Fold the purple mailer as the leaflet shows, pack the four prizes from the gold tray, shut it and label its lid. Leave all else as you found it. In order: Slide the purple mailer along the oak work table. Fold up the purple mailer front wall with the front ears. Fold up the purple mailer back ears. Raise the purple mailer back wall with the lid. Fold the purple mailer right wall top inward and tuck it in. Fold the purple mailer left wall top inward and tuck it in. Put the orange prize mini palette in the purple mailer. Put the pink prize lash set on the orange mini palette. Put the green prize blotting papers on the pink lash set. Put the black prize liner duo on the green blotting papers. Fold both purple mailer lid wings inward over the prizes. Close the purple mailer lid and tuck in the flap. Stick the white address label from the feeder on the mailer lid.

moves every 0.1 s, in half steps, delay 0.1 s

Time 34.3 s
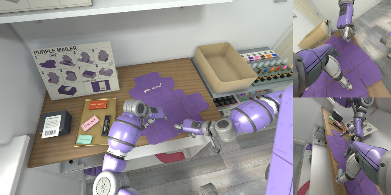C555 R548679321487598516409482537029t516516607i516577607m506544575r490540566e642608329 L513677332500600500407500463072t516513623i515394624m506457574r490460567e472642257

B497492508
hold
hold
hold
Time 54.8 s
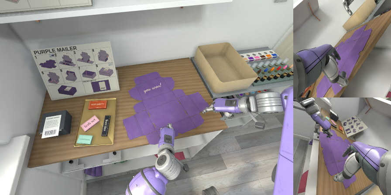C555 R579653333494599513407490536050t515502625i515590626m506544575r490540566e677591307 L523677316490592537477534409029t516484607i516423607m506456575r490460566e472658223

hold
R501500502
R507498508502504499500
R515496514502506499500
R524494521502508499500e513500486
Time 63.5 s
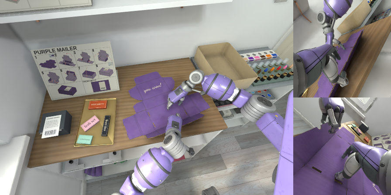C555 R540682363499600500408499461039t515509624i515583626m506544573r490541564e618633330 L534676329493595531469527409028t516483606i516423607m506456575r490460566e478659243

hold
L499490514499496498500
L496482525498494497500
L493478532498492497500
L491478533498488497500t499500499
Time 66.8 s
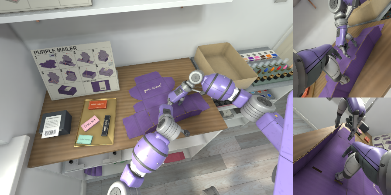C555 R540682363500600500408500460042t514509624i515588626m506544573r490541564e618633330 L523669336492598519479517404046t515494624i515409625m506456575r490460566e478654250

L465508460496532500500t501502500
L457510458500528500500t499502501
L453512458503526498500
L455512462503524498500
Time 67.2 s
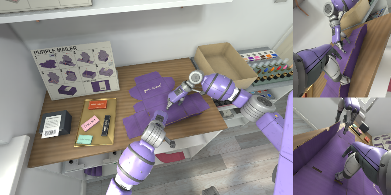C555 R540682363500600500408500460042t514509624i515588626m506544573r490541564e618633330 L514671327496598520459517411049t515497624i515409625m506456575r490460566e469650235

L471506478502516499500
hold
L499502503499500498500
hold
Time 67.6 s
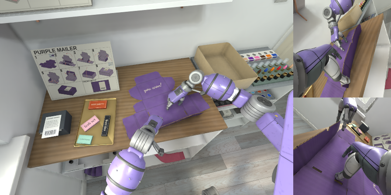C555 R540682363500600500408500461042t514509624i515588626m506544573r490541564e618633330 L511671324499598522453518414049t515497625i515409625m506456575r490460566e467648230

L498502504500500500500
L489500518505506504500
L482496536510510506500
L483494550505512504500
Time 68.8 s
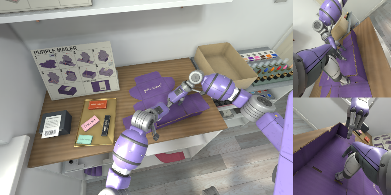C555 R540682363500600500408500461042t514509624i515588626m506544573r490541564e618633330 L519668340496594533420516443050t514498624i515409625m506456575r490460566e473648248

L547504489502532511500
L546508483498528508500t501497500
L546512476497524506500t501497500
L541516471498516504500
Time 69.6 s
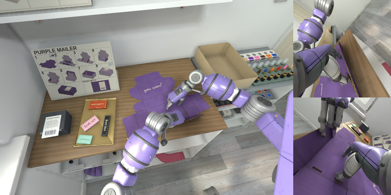C555 R540682363500600500408500461042t514509624i515588626m506544573r490541564e618633330 L534671332497594533407509465047t514495624i515409625m506456575r490460566e476650251

R505514501 L451464519501480495500t502500501e481478488
R505498501 L449450509503476494500e479480480
R505476501 L461448497502476492500t501501500e479478480
R502438499 L474460511492480493500t499501500e494478510
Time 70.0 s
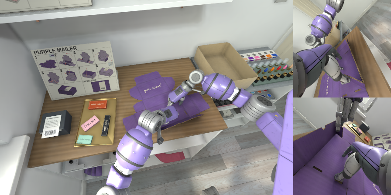C555 R541680363500600500408500461047t515505624i515590626m506544573r490541564e619632330 L524662334496594533414514450048t516496625i515409625m506456575r490460566e471645248

R502410499t501498500i500501500m500500501r500500502 L480480537478486494500t499501500
R505408497501506502500 L481500562469492495500
R514420492502512503500t500499500 L479516572467492496500
R526450485503522505500 L480528569470492497500
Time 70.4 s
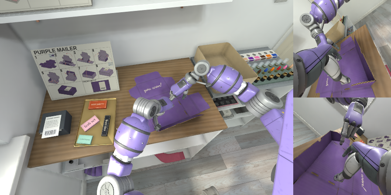C555 R542662362499600501406499465049t515503624i515590626m506544574r490541566e623625332 L520661344498599514419507441049t515497625i515409625m506456575r490460566e477640261

R535476477502530508500e588496495 L482540561475494496500
R539492472503534510500 L490560538485496497500
R538496471503532510500 L496576514
R538496471505532509500 L499574503
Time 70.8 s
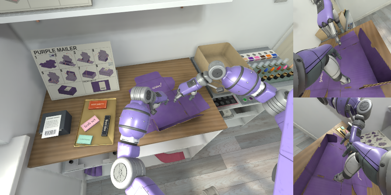C555 R550658357493600505401494488049t515503624i515590626m506544574r490541566e642625330 L517673352501600501421501438049t515497625i515409625m506456575r490460566e485641269

R538494471505534509500 L498560501
R537496472503532510500 L500542500500500500500
R538496471503532510500 L500532500
R542498464503532510500 L500518500
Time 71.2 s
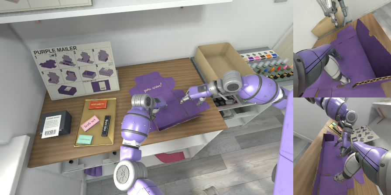C555 R558657351488599511402487512049t515503624i515590626m506544574r490541566e658625325 L517682353501600501421501438050t515498625i515409625m506456575r490460566e486645268

R543506454503528510500
R537528448503518505500 Lt500499500
R529550451
R513560471e520512483
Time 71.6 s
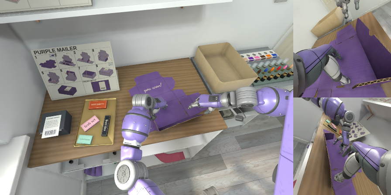C555 R566662341486598516405482525049t515503624i515590626m506544574r490541566e670627317 L518682353500600501421500438050t515498624i515409625m506456575r490460566e486645268

R504558491
R499536503 Lt500498500
Li500500501
hold
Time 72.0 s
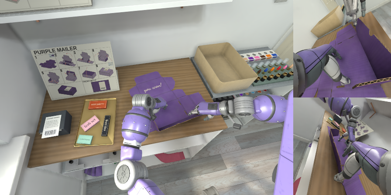C555 R567670340486598515405482525049t515503624i515590626m506544574r490541566e671629316 L518682353500600501421500438050t515498624i515409625m506456575r490460566e486645268

hold
Lt500498500
Lt500497500i500499500
R499500503 Lt500492500i500504500m500500498r500500499
Lt501487501i501510501m500500497r500500497
Lt501484500i501514500m500500497
Li501513500m500500497r500500497
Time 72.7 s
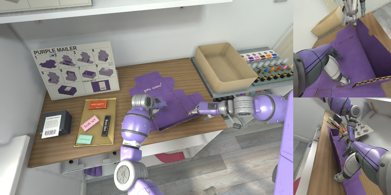C555 R567670340486598515405482525049t515503624i515590626m506544574r490541566e671629316 L517682353500600501421501438047t515496624i515410626m506456572r490460564e486645268

Lt500488500i501509500m500500497r500500497
R498502504 Lt500497500i500501500m500500497
R491512521 Lt500500501i500499500m500500497r500499497
R484520540 Lt500502501i500497500m500500497
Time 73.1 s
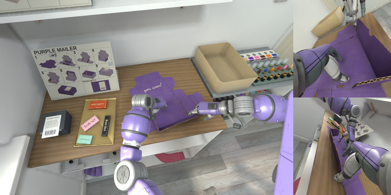C555 R567670340486598515405482525049t515503624i515590626m506544574r490541566e670629317 L517682353500600501421501438039t515490624i515416626m506456569r490459561e486645268

R482510548509498504500 Lt500503500i500496500r500499499
R481492546520494507500 Lt500504500i500495500m500500501r500500501
R474480538523490508500 Lm500500502r500500502
R464478530521484504500 Lt500504500i500496500m500500503r500501503
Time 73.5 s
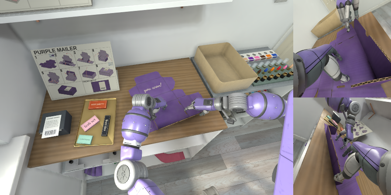C555 R563671349483596521405478522049t515503624i515590626m506544574r490541566e667630318 L518682353500600501421501438040t515491625i515415626m506456567r490458559e486645268

R454480517515476498500 Lt500504500i500498500m500500503r500501503
R448484502508470493500 Lt500504500m500500503
R448490486504468491500 Li500498500r500500502
R454496476504466491500t500505500e456486523
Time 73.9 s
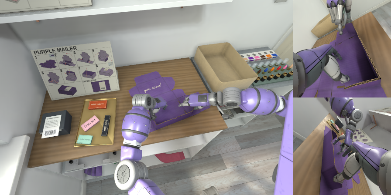C555 R553667352479594528402478500053t515499624i515590626m506544574r490541566e657629324 L518682353500600501421501438042t515492624i515412626m506456571r490460563e486645268

R462502471506464490500
R467506468505464488500t501506501 Lt500502500i500500499
R471512462503466489500t500506501 Lt500501500i500501500m500500499r500500499
R472518456502470492500 Lr500500498
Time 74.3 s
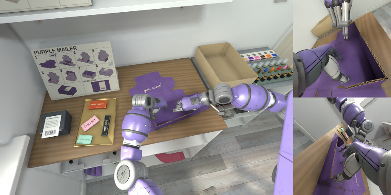C555 R545667346479594526404487474050t515502624i515590626m506544574r490541566e649628328 L518682353500600501421501438043t515492624i515412626m506456571r490459564e486645268

R480522454503478494500t501505500 Lt500502500i500500501
R487522454501486495500t501503500 Lt500503500i500499500
R496516472 Lr500500501
R500504496 Lt500500501i500502500r500500501
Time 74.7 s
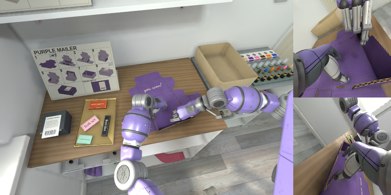C555 R541671336480595525409491460046t514506625i515590626m506544574r490541566e645630328 L518682353500600501421501438043t515492624i515412626m506456571r490459562e486645268

R511482526498510504500t501500500 Lt500498500i500504500m500500498r500499499
R521462548497520506500t501499500 Lt500500501i500502500m500500497r500499498
R530450540497524506500t501498500 Lt500502500i500501500m500500498
R532446516496524505500t501498500e539470491 Li500499500
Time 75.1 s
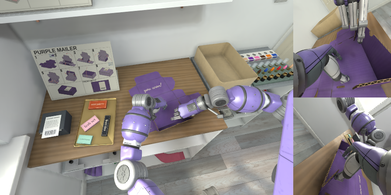C555 R545666342480595525406488469047t515506625i515590626m506544574r490541566e650627327 L518682353500600501421501438042t515491625i515412626m506456568r490458561e486645268

R516462479495510496500t500498500 Lt500503500m500500501r500501501
R496488449492492486500 Li500498500m500500502
R479516436491482480500 Lt500504500m500500503r500501502
R475534441492480479500 Li500498500
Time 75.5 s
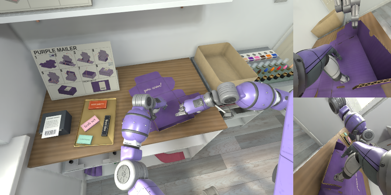C555 R547660335485596522404492472049t515504625i515590626m506544574r490541566e648623329 L518682353500600501421501438042t515492625i515412626m506456569r490459562e486645268

R480554461494486485500 Lm500500502r500500502
R488566488496494493500 Li500498500
R492542509
R493522527 Lt502500500i501503500
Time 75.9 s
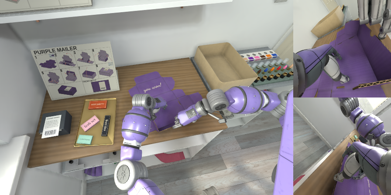C555 R544670327491598517407498463048t516503625i517589626m506544574r490541566e643627329 L518682353500600501421500438045t512494624i514410626m506456572r490459564e486645268

R488506535 Lt504494500i501507500m500500497r500500498
R490502534t498499500i497502500e484488505 Lt504492500i501508500r500500497
R490504534 Lt505494501i501505501m500500497
R490508534i496503499 Lt504497501i501502501m500500497r500500497
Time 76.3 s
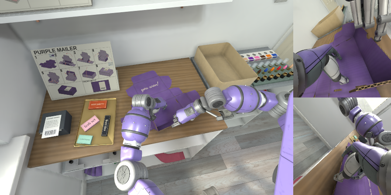C555 R542668331490598516407497462049t516503625i518589626m506544574r490541566e641626330 L517682353500600501421501438044t511493624i515413626m506456569r490459562e486645268

R490512534i496503499 Lt503499501i501500500r500499498
R491516533i496503499 Lt503501500i500498499m500500499r500499499
R495520519t501500500i497502500 Lt503502500m500500502r500500501
R500522504 Li500497500m500500503r500500502
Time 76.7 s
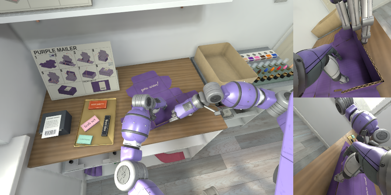C555 R540666337489598517407496463051t514502625i512592624m506544574r490541566e639626330 L518682353500600501421501438043t512493624i515413626m506456567r490459560e486645268

R503522494i502500501 Lt503502500m500500503r500501503
R506522490 Lm500500502
R506512490i503500501 Lt503503500i500497500m500500502r500500502
R506498490i503500501 L497510499
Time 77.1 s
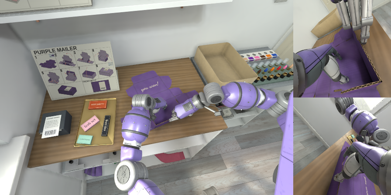C555 R541667335489598517407496463050t515502625i512592625m506544574r490541566e641626330 L518682353500600501421501438043t512493624i515412626m506456570r490460563e486645268

R502472496i503499501 L499486498r500500501
R500450500 L499462498m500500501r500500501
R500462500 L500462500t500502500m500500503r500501503
Ri500499500
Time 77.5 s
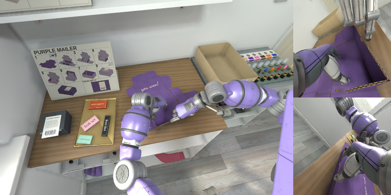C555 R542660334492598517407499464050t515502625i516591626m506544574r490541566e640622331 L517677353500600501421501438047t515496624i515410626m506456572r490459564e485643269

Lt500501500
hold
R501498506500502500500t500501500i500499499 L498496501t500500499i500501498
R509492543497512502500t500504496i500494491 L489476504500496500500t501495494i500507489
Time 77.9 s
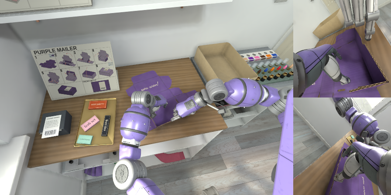C555 R542660334492598517407499464050t515502625i515590626m506544574r490541566e640622331 L517676353500600501421501438048t515497624i515410626m506456574r490460566e485643269

R519486584492524502500t500509489i500489483e511492498 L476460510502492499500t501489486i501511482
R523484603490530503500t500512483i500490484e509488499 L458472515503486498500t501489486i501508488
R522484601490532503500t501510492i500499500r500500499 L442494520503480498500t499492498i500505500m500500499r500499499e488486495
R522496601490532503500t500511497i501491499m500500498r500500497 L435504524502478496500t500500496i500500497m501500500r500499500e491488496
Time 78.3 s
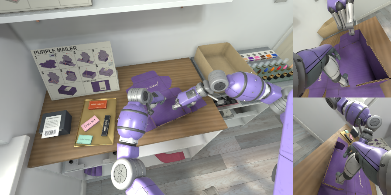C555 R545657351493599512402496481032t516514612i516578609m506544574r490541566e641620331 L510671355501600502427503432031t516485611i516421610m506456574r490460566e483639268

R521508599493530504500t500500497i500500498m500500501r500499500 L438506525502478496500t500494495i501506495m500500499r500500499
R521528599493530504500t500505497i501491494m500500499r500500499 L435508524503478498500t501486490i502514490m500500497r500500498
R520540595493530504500t501513495i502488494m500500497r500500497 L435506524504478500500t499501500i499500500m499500500r500501500
R520548595492530502500t502520492i504481490r500500497 L433506525505478497500t500505500i499494501m500500501r500500501
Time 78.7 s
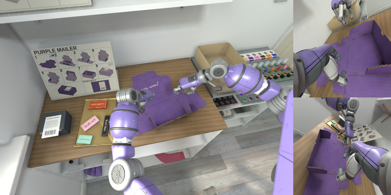C555 R550660372493599507400492504023t516520609i516573609m506544573r490540565e638623331 L496672360503600505439506421017t516476606i517431605m506456572r490460565e483637269

R519548593495528503500t500493498i499508499m500500502r500500502 L436510526503478498500
R519554588495526503500i498515503 L445524521503482498500
R517560580495524503500m500500502 L456536516503486498500
R509568548497516502500m500500501 L476542510503492501500
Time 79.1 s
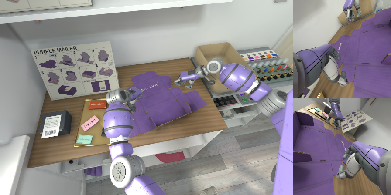C555 R554671392491600502404491525025t516519607i516575607m506544574r490540566e628628331 L484676365505600508451509413029t516483607i516422607m506456574r490460566e485636271

R502570520500508500500 L492538502501496502500
R500544504 L500524500
R501516502
hold
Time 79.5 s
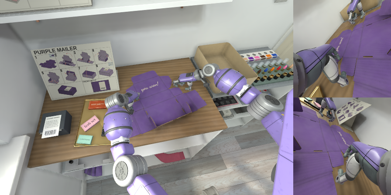C555 R555682396491600502405491531029t516516607i516577608m506544574r490540566e625632331 L482682366504600509454510412029t516483607i516422607m506456574r490460566e486638271

hold
hold
hold
R499500498e503492501
hold
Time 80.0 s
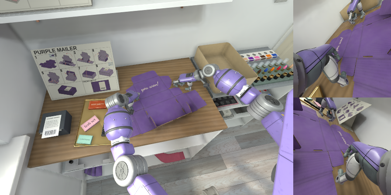C555 R555682396491600502405491530029t516516607i516578608m506544574r490540566e625631331 L482682366504600509454510412029t516483607i516422607m506456574r490460566e486638272

hold
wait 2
R502500499 L502500499
R506500494 L505500497 B502500501
R512500488500502500500 L509500492500502500500 B506499503
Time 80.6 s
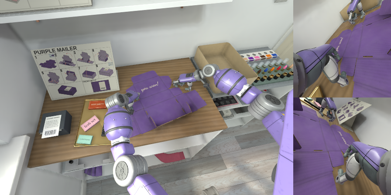C555 R555682396491600502405491530029t516516607i516578608m506544574r490540566e626631331 L482682366504600509454510412029t516483607i516422607m506456574r490460566e486638271

R515500486 L513502490 B509498505
R517502485500502500500 L517502493500502500500 B511498507
R519500484500502500500 L517500490500504500500 B511498507
R517500485500502500500 L513500490 B509498506
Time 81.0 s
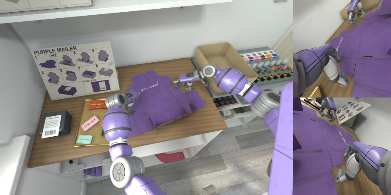C555 R555682396491600503405491530029t516516607i516578608m506544574r490540566e632632335 L482682366504600509454510412029t516483607i516422607m506456574r490460566e482641270

R510500489 L509502495 B505499503
hold
L501498497
R500500500
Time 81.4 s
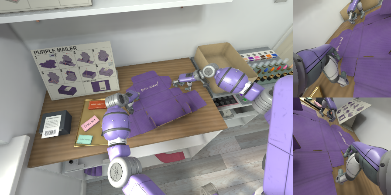C555 R555682396491600503405491530029t516516607i516578608m506544574r490540566e633632337 L482682366504600509454510412029t516483607i516422607m506456574r490460566e481642270

hold
hold
hold
R492506507500498500500 L494506501500498500500
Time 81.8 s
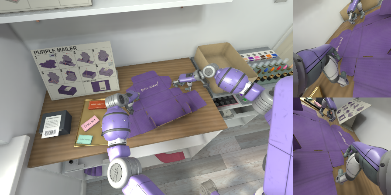C555 R555682396491600503405491530029t516516607i516578608m506544574r490540566e633632336 L482682366504600509454510412029t516483607i516422607m506456574r490460566e481642270

R483512515500496500500 L488512503500496500500
R477514516500496500500 L484514505497494499500
R479514515500496500500 L485514506
R489514509 L493512504500498500500
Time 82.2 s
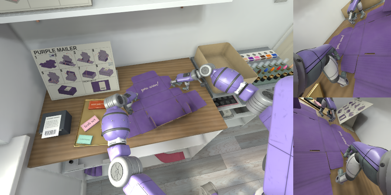C555 R551684399491600502404491528029t516516607i516578608m506544574r490540566e627633337 L479684367504600508456509410029t516483607i516422607m506456574r490460566e482642271

R497512502 L498512501
R498506501
R497502499 L503502501
R495500499 L505502501
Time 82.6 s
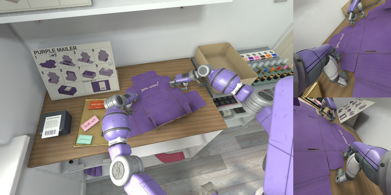C555 R550687400491600502404491527029t516516607i516578608m506544574r490540566e623634337 L479686367504600508457509410029t516483607i516422607m506456574r490460566e482642272

R494500497 L508500502
R491500496 L509500504
R490500494 L510500506
hold
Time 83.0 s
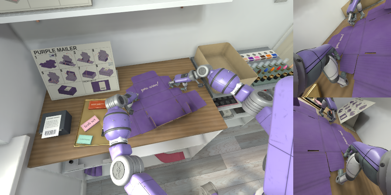C555 R549686399491600502404491527030t515516607i516578608m506544574r490540566e623634337 L480686368504600508457509410030t515484607i516422607m506456574r490460566e483642272

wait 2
R495498499t503501500 L506500503t502499499
L506498503
R495496499t504502499 L505496504
R496494498499500503500 L504492502501500497500t503498499
R496490498497500506500 L505490501503500494500
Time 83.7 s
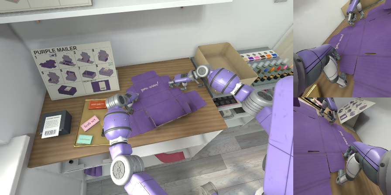C555 R549686399491600502404491527031t514515608i516578608m506544574r490540566e623634337 L480686368504600508457509410030t514485607i516422607m506456574r490460566e483642272

R495488499496500509500t504502499 L505488501506500490500t504498498
R495488499495500512500 L506488503506500487500
R494486497494500513500 L506486503505498485500t505498498
R493484495492500514500t504503498 L509484504506498487500
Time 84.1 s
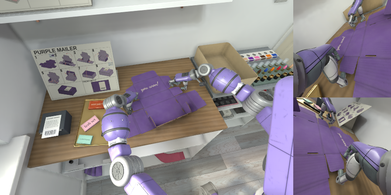C555 R549683399484599500405485527030t515515607i516578608m506544574r490540566e624634337 L480684368511599511458515411029t514484607i516422607m506456574r490460566e482642272

R490484494494500513500 L510482506506500487500
R487482494495500512500 L513480506505500488500t505499499
R482480492494500510500 L517480509503500489500
R478478490495500507500 L521480509504500491500
